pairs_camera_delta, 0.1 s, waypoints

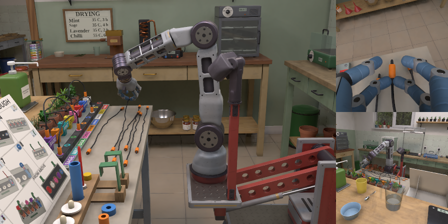R -187 -82 1676, 5 48 88, 98 14 -13, 30, tips 18 -23 147, 18 23 146, -18 9 144, -18 -9 144. Base. Camera 1295, -2 -95 -30

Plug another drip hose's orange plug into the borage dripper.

position x=-31 y=-35 z=-21 rotation rx=-12.0 ry=+9.4 rz=+18.9 grip=+1 thumb thumb_x=+0 thumb_y=+0 thumb_z=+0 index index_x=+0 index_y=+0 index_z=+0 middle middle_x=+0 middle_y=-14 middle_z=-7 ring ring_x=+0 ring_y=+13 ring_z=-7 | base forward=+0 left=-1 turn_left=+0.0
